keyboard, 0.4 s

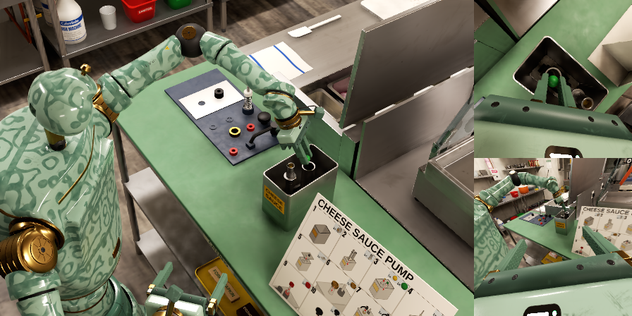R -92 1099 734, 32 19 93, 95 -11 -31, 110. L 182 1267 1230, 39 91 -17, -40 0 -92, 20. Base. Camera 1450, 0 72 70, 100 1 0

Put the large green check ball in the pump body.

L> d6 f13 s3 x20
